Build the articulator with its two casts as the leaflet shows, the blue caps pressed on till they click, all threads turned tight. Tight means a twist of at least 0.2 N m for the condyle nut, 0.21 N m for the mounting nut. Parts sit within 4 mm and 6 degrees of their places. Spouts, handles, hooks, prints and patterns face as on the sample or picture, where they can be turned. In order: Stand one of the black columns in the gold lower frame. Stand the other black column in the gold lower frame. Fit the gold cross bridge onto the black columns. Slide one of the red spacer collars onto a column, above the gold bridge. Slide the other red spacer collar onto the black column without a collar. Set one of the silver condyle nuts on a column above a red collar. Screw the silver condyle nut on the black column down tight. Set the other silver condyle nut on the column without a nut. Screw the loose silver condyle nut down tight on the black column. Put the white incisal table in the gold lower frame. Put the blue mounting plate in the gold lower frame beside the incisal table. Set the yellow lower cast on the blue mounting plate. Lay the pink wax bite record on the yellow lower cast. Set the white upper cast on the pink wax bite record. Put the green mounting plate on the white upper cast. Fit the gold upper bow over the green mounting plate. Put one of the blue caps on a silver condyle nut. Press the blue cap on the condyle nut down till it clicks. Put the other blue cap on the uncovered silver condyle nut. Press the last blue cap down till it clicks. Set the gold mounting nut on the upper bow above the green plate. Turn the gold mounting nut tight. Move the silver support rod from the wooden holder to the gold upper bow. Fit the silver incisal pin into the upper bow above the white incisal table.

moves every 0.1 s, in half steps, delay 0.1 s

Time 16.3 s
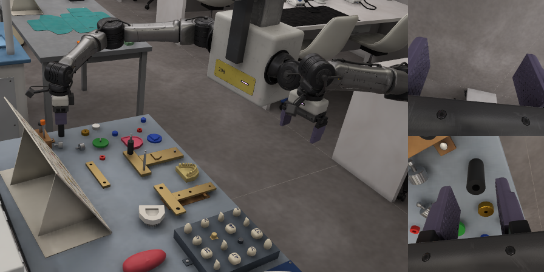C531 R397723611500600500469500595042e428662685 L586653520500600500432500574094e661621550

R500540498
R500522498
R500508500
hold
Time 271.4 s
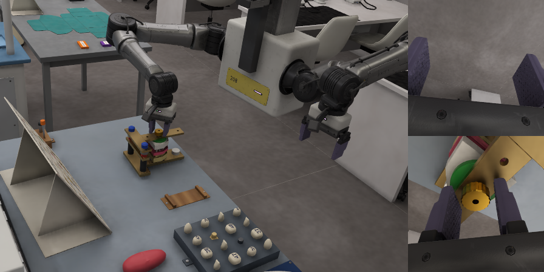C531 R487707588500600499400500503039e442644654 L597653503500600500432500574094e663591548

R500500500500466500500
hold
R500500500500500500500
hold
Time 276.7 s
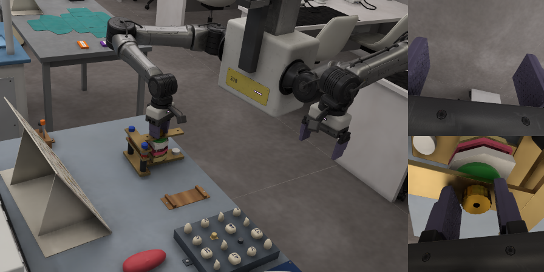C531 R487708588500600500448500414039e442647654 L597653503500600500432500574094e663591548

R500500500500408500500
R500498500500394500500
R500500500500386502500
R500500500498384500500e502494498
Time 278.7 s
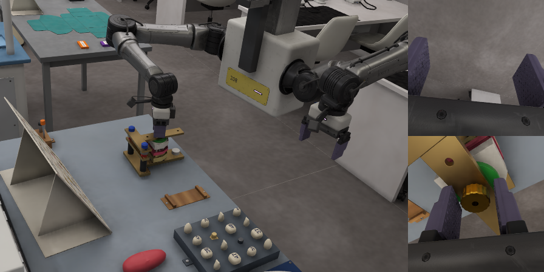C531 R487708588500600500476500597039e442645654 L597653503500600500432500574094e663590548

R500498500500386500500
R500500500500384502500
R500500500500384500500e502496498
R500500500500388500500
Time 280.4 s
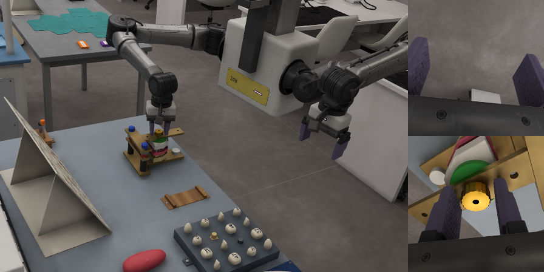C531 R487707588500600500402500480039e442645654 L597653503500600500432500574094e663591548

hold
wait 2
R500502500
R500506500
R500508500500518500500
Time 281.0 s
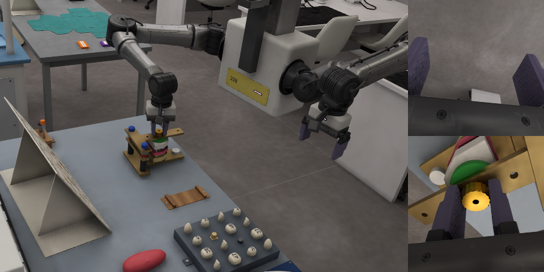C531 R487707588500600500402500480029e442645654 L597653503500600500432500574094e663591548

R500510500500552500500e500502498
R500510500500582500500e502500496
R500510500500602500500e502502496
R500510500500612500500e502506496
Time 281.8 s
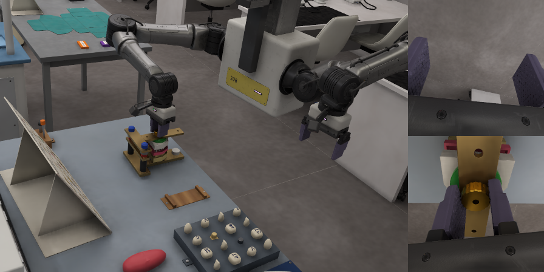C531 R487708588499600500447500585029e442645654 L597653503500600500432500574094e663591548

R500510500500616500500e498502502
R500510502498616500500e500504500
R500510502498616500500e496508506
R498510502500616498500e498510504
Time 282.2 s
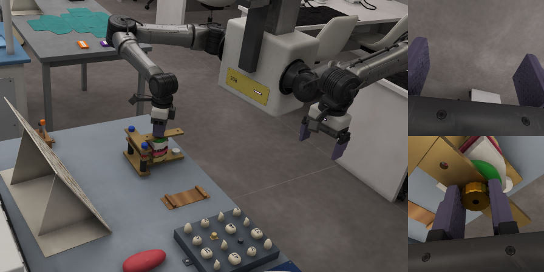C531 R487708588499600500515500599029e442645653 L597653503500600500432500574094e663590548

R498510502500616498500e498508504
R500510502500616500500e500506500
R500510502500616500500
R500510502500616500500
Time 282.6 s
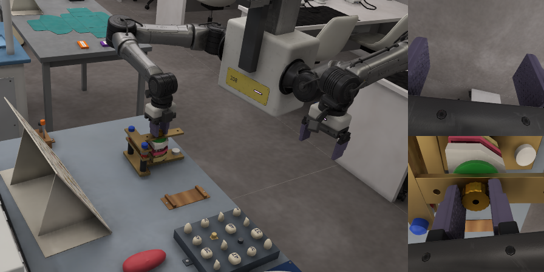C531 R487708587500600500588500548029e442646654 L597653503500600500432500574094e663591548

R500510504500616500500
R500510504500616500500
R500510504500616500500e500500500
R500510502502616500500
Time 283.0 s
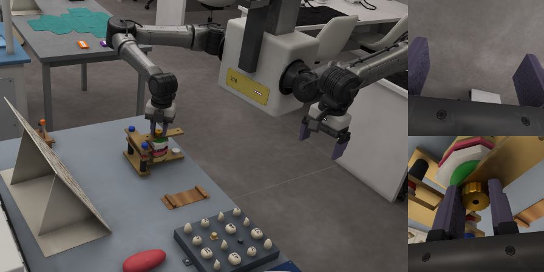C531 R487708587500600499598500479029e442647654 L597653503500600500432500574094e663591548

R502510502502616498500
R502510504500616498500
R502510504500616500500
R502510502500616500500e498506502
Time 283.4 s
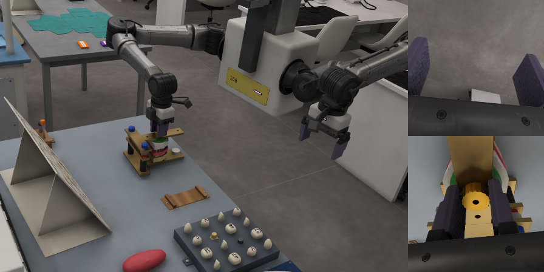C531 R487708587500600500552500415029e442647654 L597653503500600500432500574094e663590548

R502510502500616498500e500504500
R502510502500610498500e500504500
R502510502500600498500
R502510500500574500500
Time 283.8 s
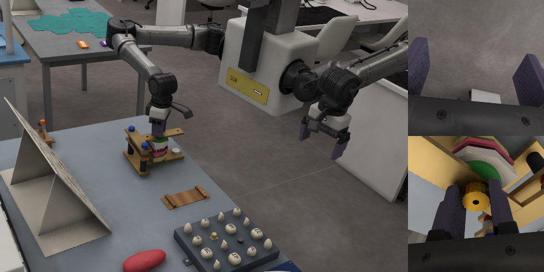C531 R487708588500600500467500406028e442647654 L597653503500600500432500574094e663590548

R502510500500538500500
hold
hold
R502508500500500500510
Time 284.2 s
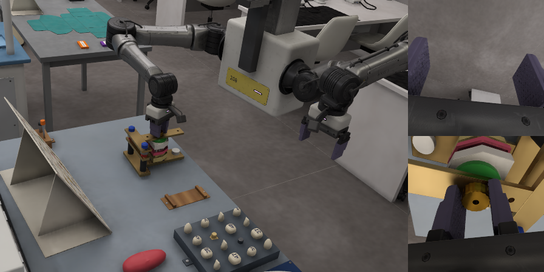C531 R487708588500600500445500416028e442648654 L597653503500600500432500574094e663590548

hold
hold
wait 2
R500504500
R498500500500494500500
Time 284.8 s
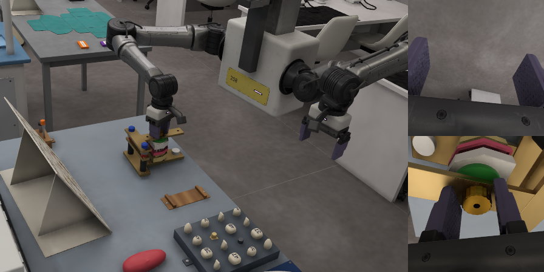C531 R487709588500600500445500416038e442648654 L597653503500600500432500574094e663590548

R498500500500466500500
R500500500500434500500
R500500500500406500500
R500498500500392500500e500492500
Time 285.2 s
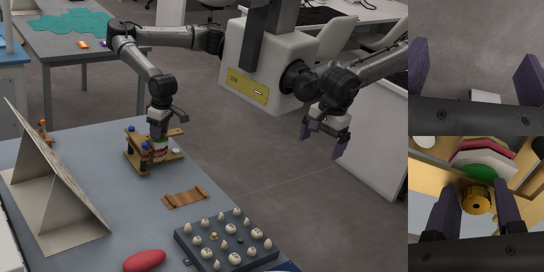C531 R487709588500600500466500406038e442648654 L597653503500600500432500574094e663590548

R500498500500386500500
R500500500500386500500
R500502500500386500500
R500500500500386500500e500494500
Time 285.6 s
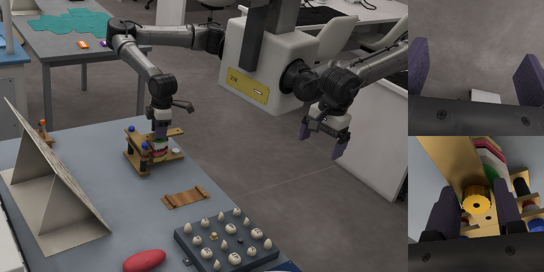C531 R487709588500600500542500409038e442648654 L597653503500600500432500574094e663590548

R500498500500386500500
R500498500500386500500
R500500500500386500500
R500500500500386500500e500494500
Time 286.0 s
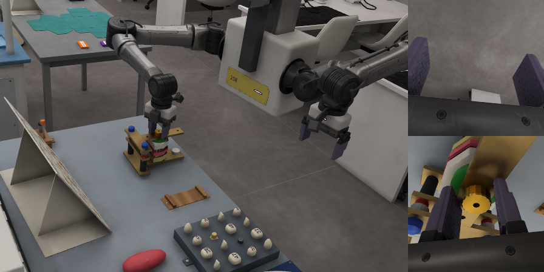C531 R487708588500600500595500468038e442647654 L597653503500600500432500574094e663590548

R500500500500386500500
R500498500500386500500
R500500500500386500500
R500500500500386500500e500494500
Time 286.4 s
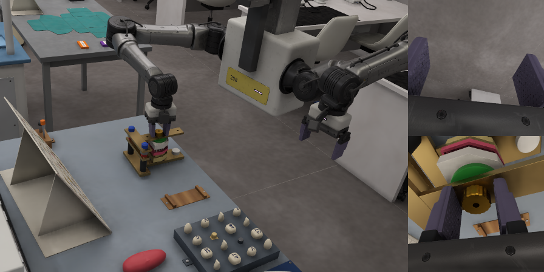C531 R487708588500600500588500547038e442646654 L597653503500600500432500574094e663590548

R500500500500384500500
R500498500500384500500
R500500500500386500500
R500500500500386500500
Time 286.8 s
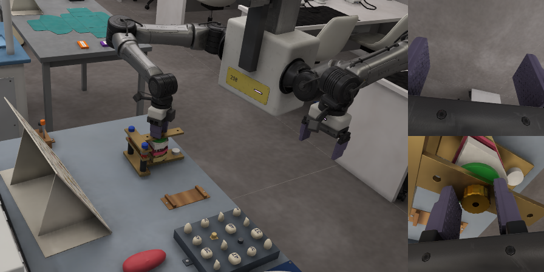C531 R487708588500600500526500597038e442646654 L597653503500600500432500574094e663590548

R500500500500386500500e502494498
R500498500500386500500
R500498500500386502500
R500498500500384500500
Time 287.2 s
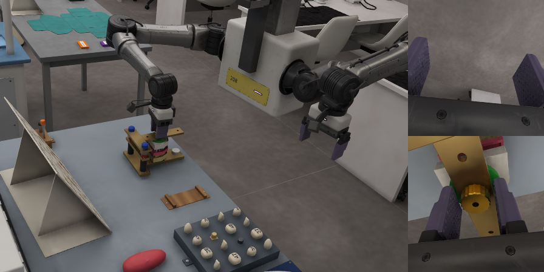C531 R487708588500600500448500586038e442645654 L597653503500600500432500574094e663591548

R500500500500384500500e500496500
R500500500500388500500
R500500500500398500500
R500502500500412500500
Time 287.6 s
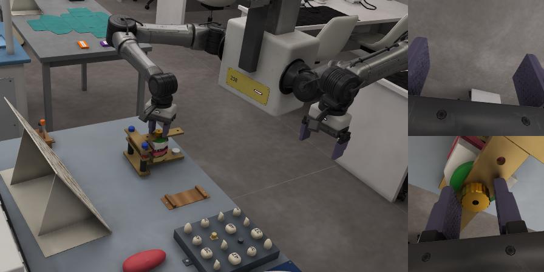C531 R487708588500600500402500521038e442645654 L597653503500600500432500574094e663590548

R500500500500446500500
hold
hold
R500500500500500500462
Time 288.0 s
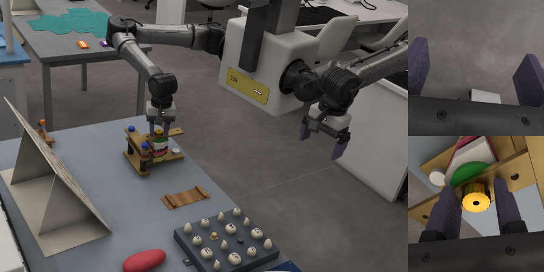C531 R487708588500600500402500480038e442645654 L597653503500600500432500574094e663590548

hold
hold
hold
hold
hold
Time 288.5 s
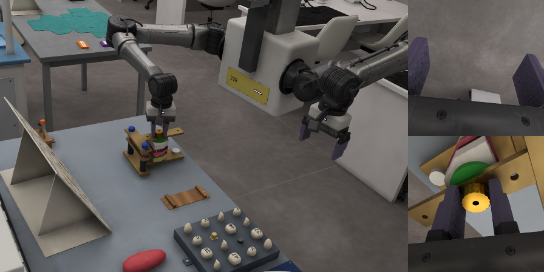C531 R487708588500600500402500479029e442645654 L597653503500600500432500574094e663590548

hold
R500504500
R500508500500506500500
R500508500500536500500e500496500
R500508500500568500500
R500508500500596500500
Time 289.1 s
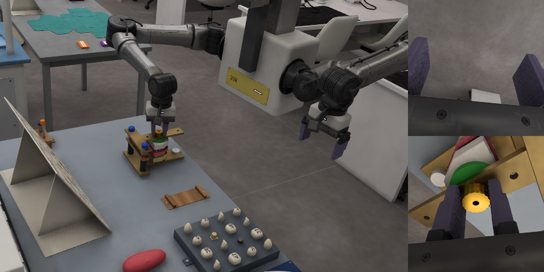C531 R487708588500600500401500489028e442645654 L597653503500600500432500574094e663590548

R500508500500610500500
R500508500500616500500
R500508500500618500500
R500508502500618500500e500502500
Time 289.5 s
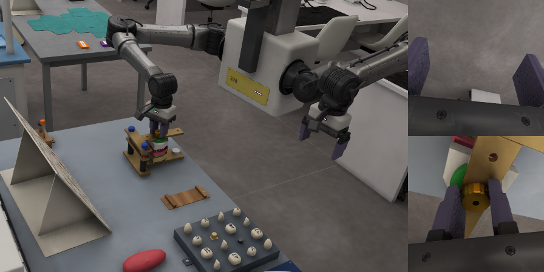C531 R487708588500600500418500558028e442646654 L597653503500600500432500574094e663591548

R500508502500618500500
R500508502500618500500
R500508500500618500500
R500508502500618500500
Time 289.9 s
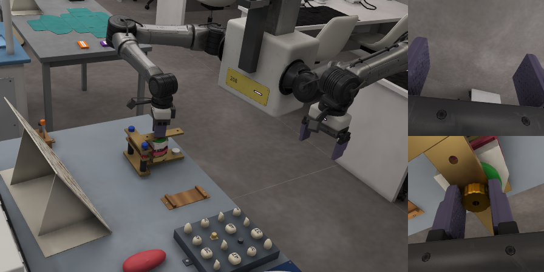C531 R487708588500600500487500599028e442646654 L597653503500600500432500574094e663591548

R500508502500618500500e498504502
R500508502498618500500e500502500
R500508502498618500500e500504500
R500508502500618500500e500508500
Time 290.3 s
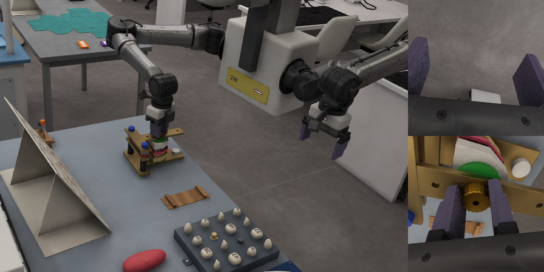C531 R487708588499600500572501569028e442646654 L597653503500600500432500574094e663590548

R500508502500618498500e498508504
R500508502500618500500e500508500
R500508502500618500500e500506500
R500508502500618500500e500508500
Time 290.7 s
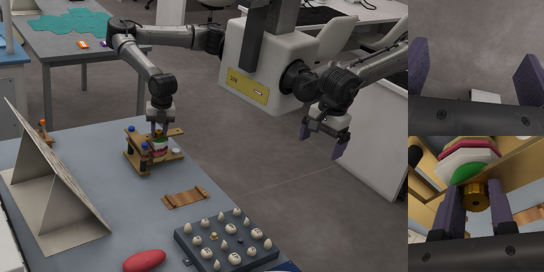C531 R487708587500600500600500504028e442647654 L597653503500600500432500574094e663590548

R500508502500616500500e498508502
R502508502500608500500e498508502
R502508502500590500500e500508500
R502508502500556498500e502506498
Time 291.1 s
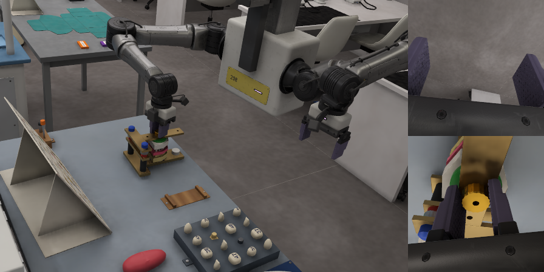C531 R487708587499600500573500431028e442648654 L597653503500600500432500574094e663590548

hold
hold
hold
R502506502500508498500
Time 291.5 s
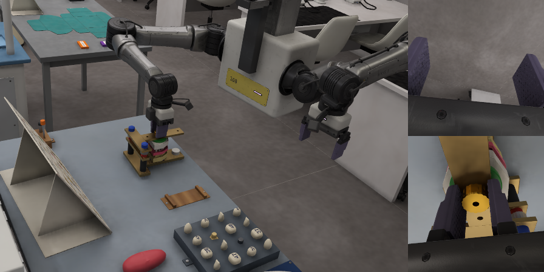C531 R487708587499600500554500416027e442648654 L597653503500600500432500574094e663591549

R502506502500516498500
hold
hold
hold
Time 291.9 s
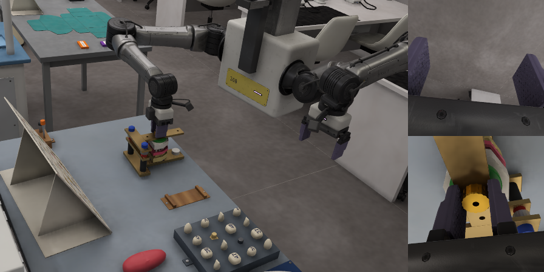C531 R487708587500600499548500412027e442648654 L597653503500600500432500574094e663591549

R502506502502510500500
R502506502502516500500
R502506502500512498500
R500506502500506498500
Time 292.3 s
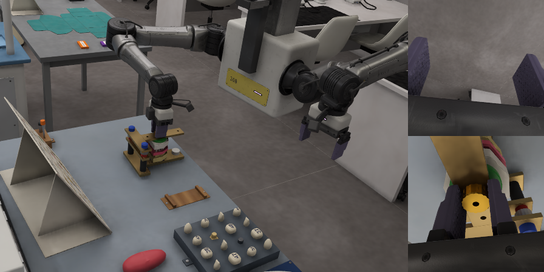C531 R487708587499600500544500410027e442648654 L597653503500600500432500574094e663591549

hold
hold
R502506502500510498500
R502506502500516498500
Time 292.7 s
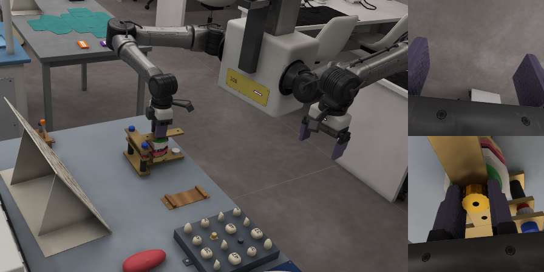C531 R487708587499600500542500409027e442648654 L597653503500600500432500574094e663591549

R502506502500514500500
hold
hold
R500506502500510498500
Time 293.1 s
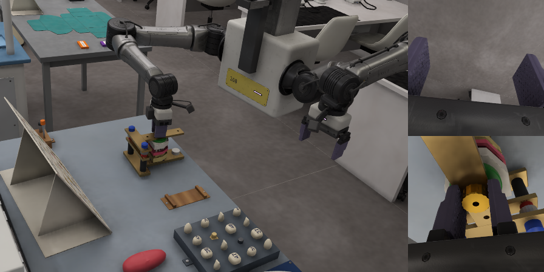C531 R487708587499600500536500407027e442648654 L597653503500600500432500574094e663591549

R500506502500516498500
R500506502500514498500
hold
hold
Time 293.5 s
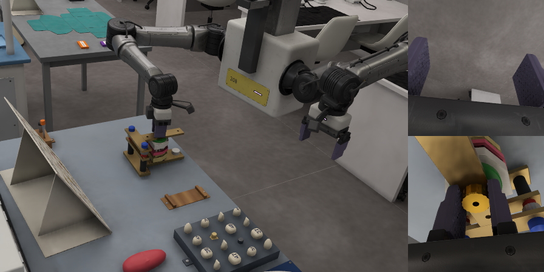C531 R487708587500600500530500405027e442648654 L597653503500600500432500574094e663591549

R500506502500512500500
R500506502500518500500
hold
R500506502500508498500
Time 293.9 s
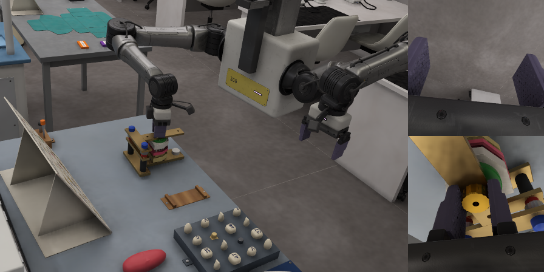C531 R487708587499600500524500403027e442648654 L597653503500600500432500574094e663591549

hold
hold
R500506502500504500511
hold
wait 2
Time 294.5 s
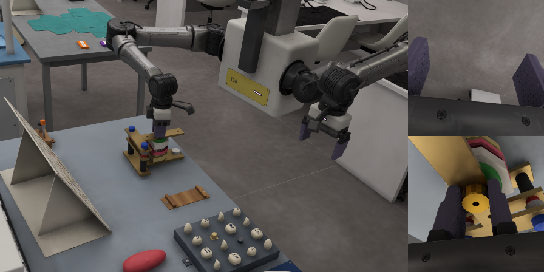C531 R487708587500600500523500403029e442649654 L597653503500600500432500574094e663591549

hold
hold
R500492502500500500496
R498476502
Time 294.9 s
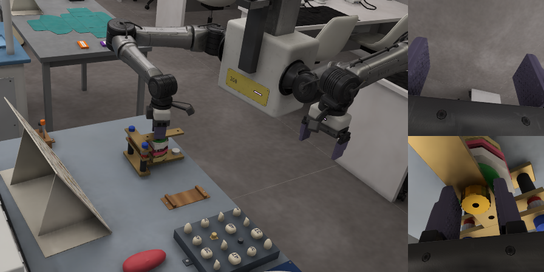C531 R487709588500600500522500402038e442649654 L597653503500600500432500574094e663591549

R480466502
R450468503500500502500
R420474508498500504500
R400478510498498506500
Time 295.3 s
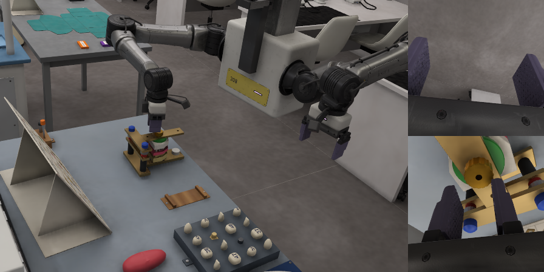C531 R480703588499600500522500402034e441646657 L597653503500600500432500574094e663591549

R390482511498496506500e489486552
R388484511500498506500e491484550
R386486511498498506500
R388488511498498506500
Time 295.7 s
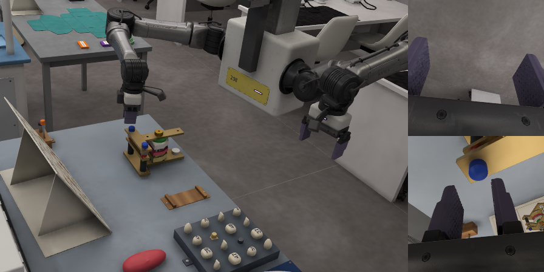C531 R458699591495600499524500403034e438643668 L597653503500600500432500574094e663590548

R386488511498498506500
R388492511498498506500
R388496511498498506500
R388496511498498506500
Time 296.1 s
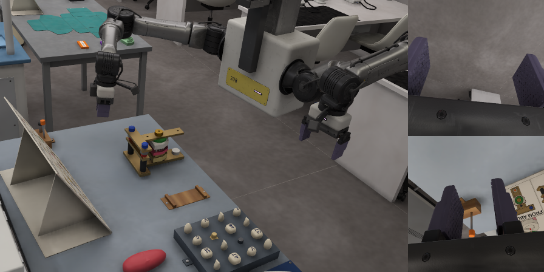C531 R435697593492600497525500403034e438643675 L597653503500600500432500574094e663591548

R386498511498496506500
R386502511498496508500
R386506511498498508500
R388510511498498506500
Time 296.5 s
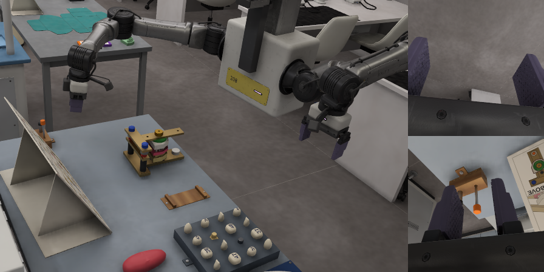C531 R411697595488599496528500404034e437645676 L597653503500600500432500574094e663591548

R388516509498498506500
R390522509498498508500
R396534509498498508500
R404548508498498506500
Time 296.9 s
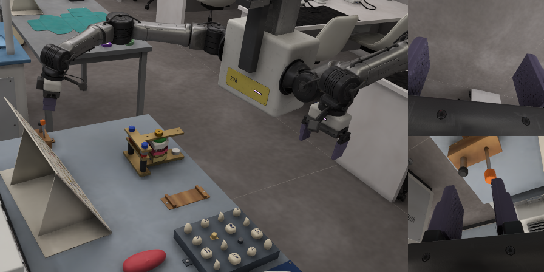C531 R388700598484599495529500404034e438648671 L597653503500600500432500574094e663591548

R426556504498498506500
R456556501
R482544498500498504500
R496522498
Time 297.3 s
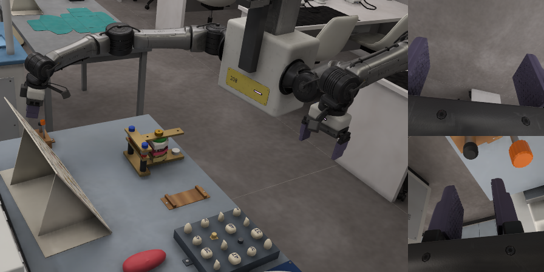C531 R375711599481598494530500405034e440655661 L597653503500600500432500574094e663590548

R498504498
hold
hold
R514512504500500500497
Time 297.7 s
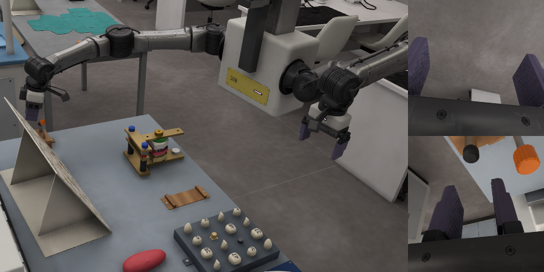C531 R374712599480598494531500405034e440657660 L597653503500600500432500574094e663591548

R526524507
R530534509
R526536507e495508522
R516534504e498506512
